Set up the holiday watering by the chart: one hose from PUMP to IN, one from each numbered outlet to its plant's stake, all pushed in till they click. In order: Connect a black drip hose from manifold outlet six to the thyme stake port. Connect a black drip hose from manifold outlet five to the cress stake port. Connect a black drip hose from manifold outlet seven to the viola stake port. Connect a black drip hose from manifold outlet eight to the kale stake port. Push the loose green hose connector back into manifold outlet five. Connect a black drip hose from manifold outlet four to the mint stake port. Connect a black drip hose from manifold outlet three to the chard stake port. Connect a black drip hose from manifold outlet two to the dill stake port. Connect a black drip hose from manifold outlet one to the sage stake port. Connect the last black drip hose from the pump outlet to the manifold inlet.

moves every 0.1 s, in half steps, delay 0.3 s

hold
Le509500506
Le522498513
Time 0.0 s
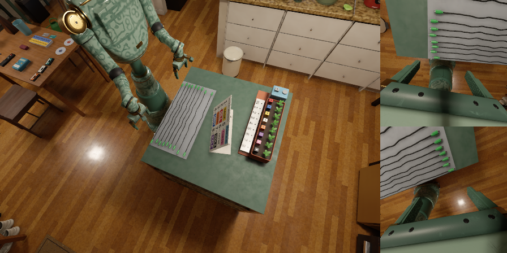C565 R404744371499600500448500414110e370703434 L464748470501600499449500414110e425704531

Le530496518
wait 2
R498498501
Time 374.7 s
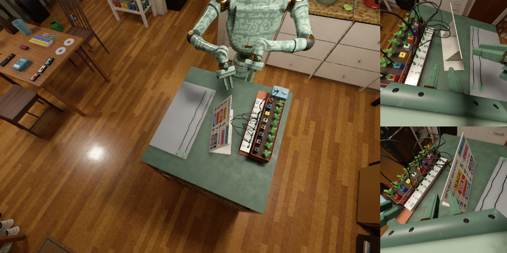C565 R534738423520571432404500472023e483713520 L567738435471570435409500540022e655707479

B497441443
B496440442
B497440441
B497441442
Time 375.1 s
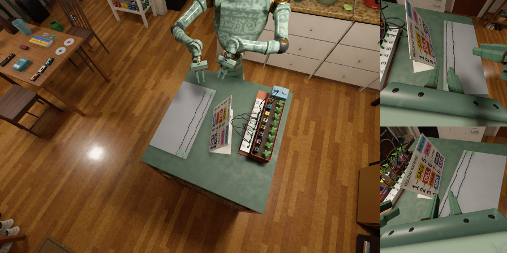C565 R488738440509571430401500488023e453713543 L523738446461570440416500554022e616707476

B497442443
B497444445
R502498503 B497446447
L504498502 B498448449
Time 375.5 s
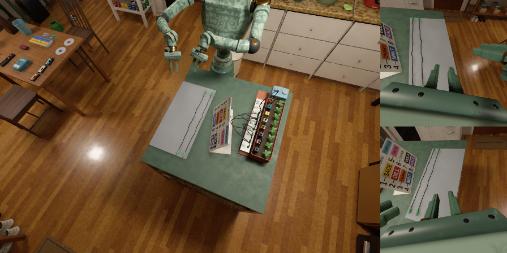C565 R442738467497571429400500505023e425713574 L477737467451570448427500568022e575707480

B498452453
B498456457
B498460461
B499465466
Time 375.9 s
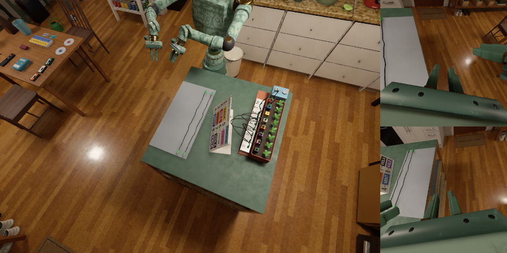C565 R405738498486571431402500520023e405713607 L440737493444570456438500579022e538707490

B499470470
B500475475
B500480481
B500486487
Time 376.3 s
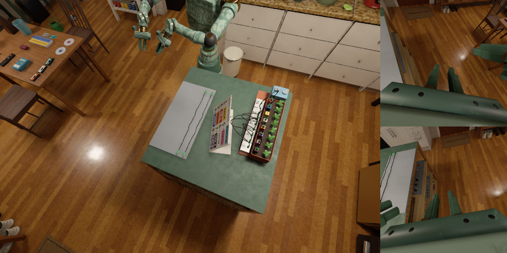C565 R381738525478571433405500532023e393713632 L414737515439570463448500585022e512707501

B500493493
B500497499
B502496508
B505491518
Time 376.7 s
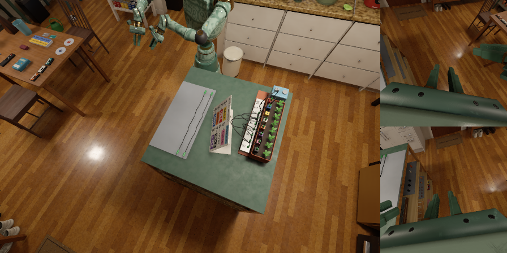C565 R369738539474571434407500537023e389713646 L402738528437570467453500588022e499707508

B509486528
B512482537
B514477547
B517473555
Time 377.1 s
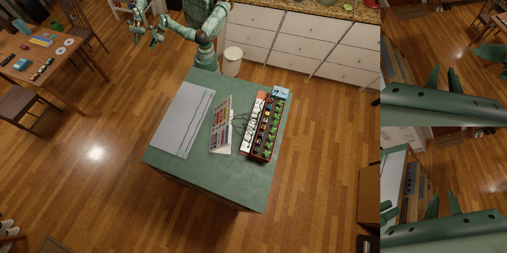C565 R370738537475571434406500535023e386713645 L403737526437570465451500587022e499707509

B520469562
B522466569
B524464574
B526462578
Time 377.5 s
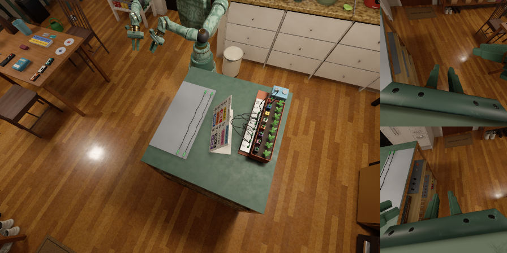C565 R371738522484571431403500523023e373713631 L405737516443570458440500580022e503707511

B526460581
B527459583
B527459583
B527460582
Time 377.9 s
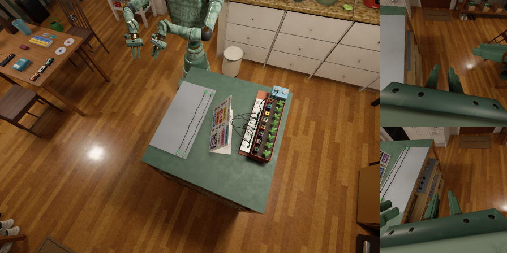C565 R377738499499571429400500502023e356713605 L412737500453570446425500566022e509707515

B526461580
B525462576
B523465571
B521468566
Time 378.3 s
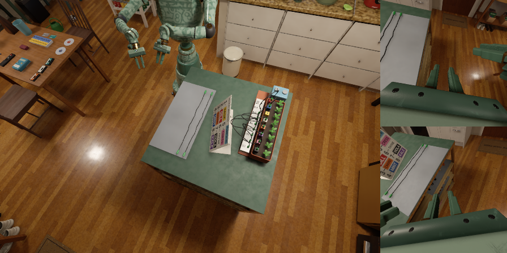C565 R390738474516571431403500477023e344713572 L424737484467570437411500546022e514707522

B519471559
B516474551
B513478542
B510483533
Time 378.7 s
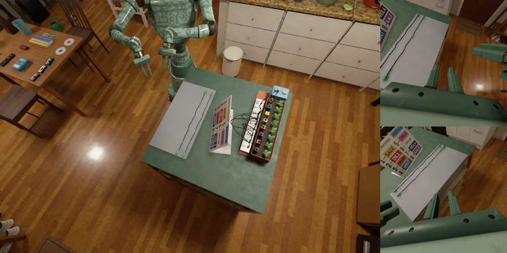C565 R406738456530571436410500457023e341713542 L437738472481570431403500526022e517707529

B507489523
B504494513
B502496507
B502494510
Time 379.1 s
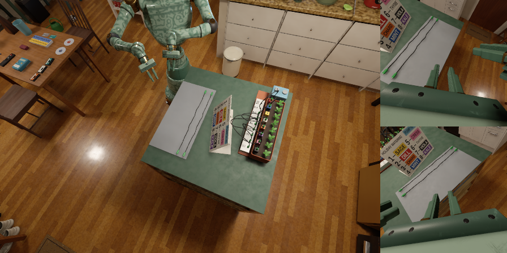C565 R417738446538571441416500446023e342713524 L446738466491570429401500513022e518707533

B504489520
B507483532
B510478543
B512472553
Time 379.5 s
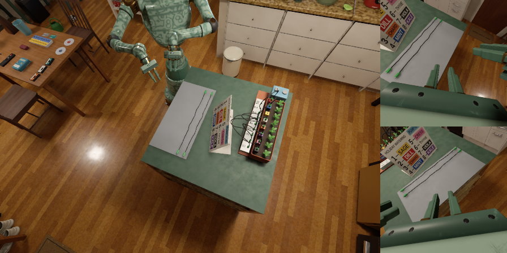C565 R421738445540571442417500444023e342713519 L449738466493570429401500510022e518707535

B514467561
B516464569
B518461575
B520459579
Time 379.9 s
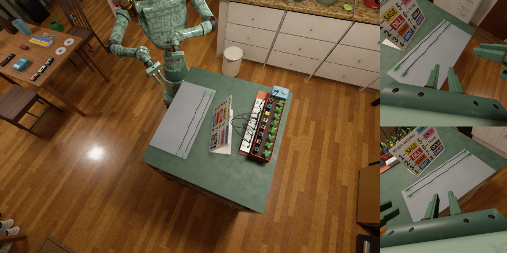C565 R433738439547571447425500434023e345713503 L458738463502570429400500497022e518707540

B520458580
B520458580
B519458579
B518460576
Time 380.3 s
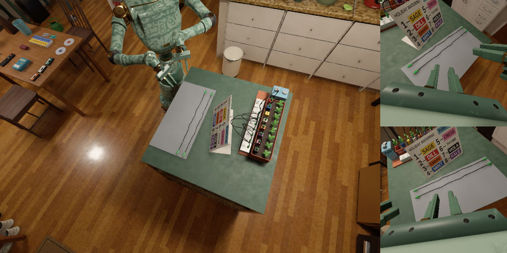C565 R454738433557571458441500419023e355713477 L473737462517570431403500476022e516707550

B517463570
B515467563
B513471555
B510476545
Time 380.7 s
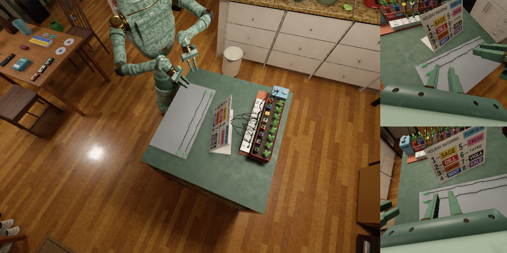C565 R478738431565571473461500408023e371713452 L490737464532570436411500454022e511707560

B507482534
B505488522
B503494511
B501495504
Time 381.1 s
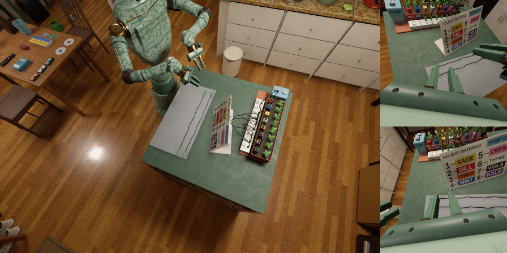C565 R495738433569571484477500403023e386713436 L501738467542570443420500440022e506707566

B502490502
B504482504
B506474507
B507465510
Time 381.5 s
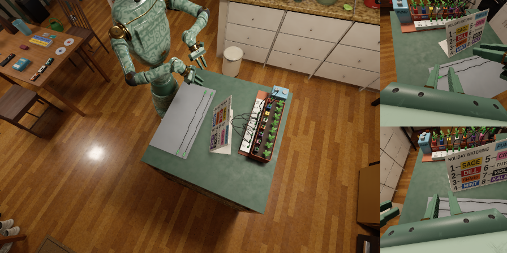C565 R499738434569571487481500402023e390713432 L504738469545570444422500437022e505707567

B509458512
B511452514
B513446516
B514440518
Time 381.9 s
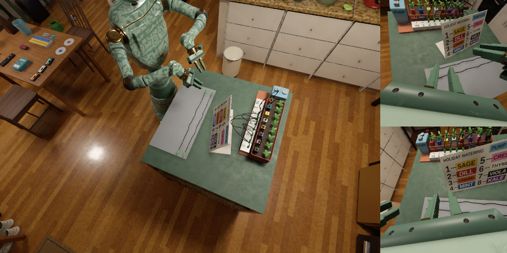C565 R497738426570571488483500401023e388713422 L502738461546570445424500435022e500707559

B514437518
B515435519
B515433519
B515433519
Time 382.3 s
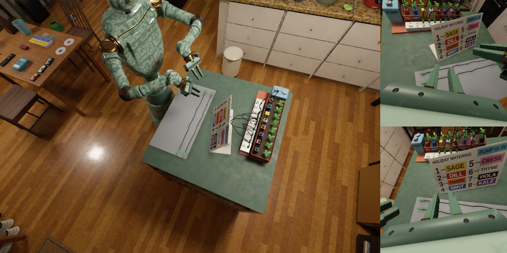C565 R494738410570571491488500401023e386713401 L497738445548570447427500432022e491707543

B515434519
B515436519
B514439518
B513444516
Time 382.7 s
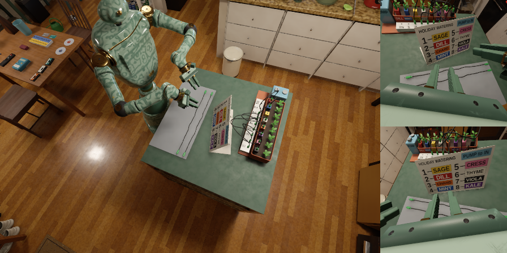C565 R491738390571571495493500400023e383713374 L491738425551570450431500428022e480707522

B512449514
B510455513
B508463511
B507471509
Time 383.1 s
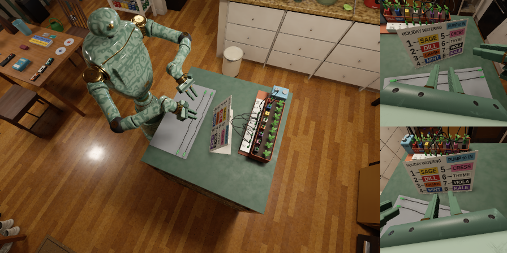C565 R489738370571571499499500400023e382713350 L488738405554570453434500424022e472707502

B505478506
B503487504
hold
hold
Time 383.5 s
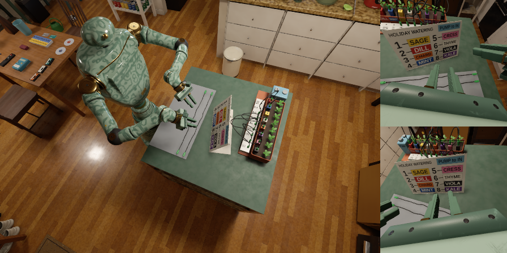C565 R488738358571571502502500400023e383713334 L486738393555570455437500422022e467707490

hold
hold
hold
R493506498496496505500 L502506509507504502500
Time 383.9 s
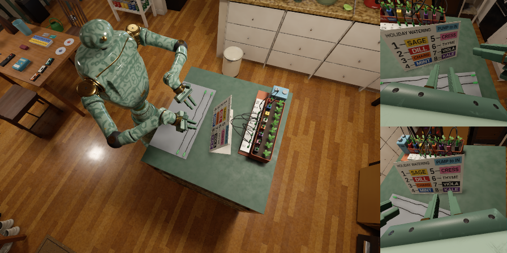C565 R489738356571571502503500400023e383713331 L486738391556570455438500422022e466707487

R488514497491492512500 L505514524515510504500
R478526491484486522500 L508526541526516505500
R471536487478480531500 L510538555536522508500
R465544483476476535500 L513544562543526511500
